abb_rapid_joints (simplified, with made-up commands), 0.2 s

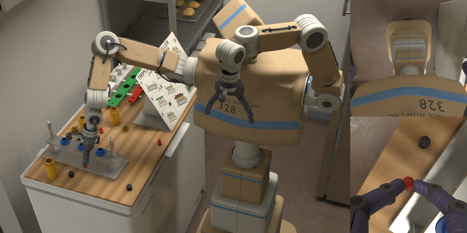R joints -32 126 -2 107 -45 0 -84, 343 -574 111, 15 -25 -95, -87 -49 -1, 7, tips 0 -12 146, 0 11 146. L joints 167 -14 -126 77 -28 83 -63, 284 -9 434, 0 0 -100, 0 -100 0, 126, tips 0 75 146, 0 -74 147. Torso joints 541. Base. Camera 1434 300 1390, -72 -31 -63, -36 93 -5
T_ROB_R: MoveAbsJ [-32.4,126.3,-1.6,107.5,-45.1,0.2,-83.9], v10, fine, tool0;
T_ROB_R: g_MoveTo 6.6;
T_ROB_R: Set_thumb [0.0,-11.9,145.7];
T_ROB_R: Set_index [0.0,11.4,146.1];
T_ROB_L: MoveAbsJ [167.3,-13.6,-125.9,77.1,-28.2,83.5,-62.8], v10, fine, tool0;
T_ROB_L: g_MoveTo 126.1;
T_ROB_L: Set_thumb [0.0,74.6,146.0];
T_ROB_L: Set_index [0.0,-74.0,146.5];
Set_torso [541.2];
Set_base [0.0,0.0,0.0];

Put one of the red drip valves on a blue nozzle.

T_ROB_R: MoveAbsJ [-17.7,125.6,-8.8,118.6,-50.4,-1.0,-81.8], v300, fine, tool0;
T_ROB_R: g_MoveTo 0.0;
T_ROB_R: Set_thumb [0.0,-1.8,141.5];
T_ROB_R: Set_index [0.0,-3.5,139.7];
T_ROB_L: MoveAbsJ [167.3,-13.6,-126.0,77.0,-28.1,83.4,-62.9], v10, fine, tool0;
Set_base [-0.1,0.0,0.0];
